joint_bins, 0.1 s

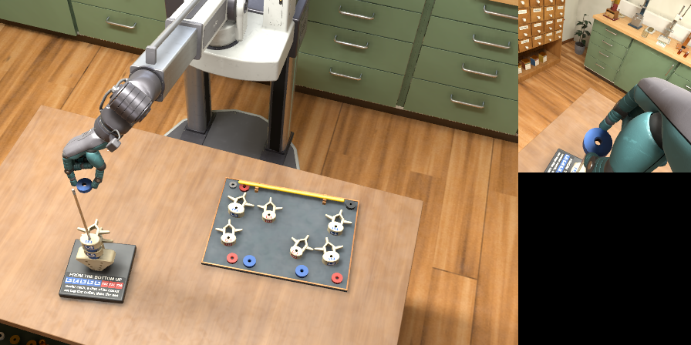R joints -5 112 264 -35 -88 85, 843 -34 400, 34 6 -94, 19 -98 0, 13, tips 15 23 122, 16 68 123, 7 33 76, -8 30 69, -17 31 61. Torso joints 629. Base. Camera 1570 564 1615, -58 -15 -80, -29 96 3

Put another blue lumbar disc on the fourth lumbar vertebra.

130 128 129 129 129 126 0 128 128 128 128 128 128 128 128 128 128 128 128 128 128 128 128 128 128 128
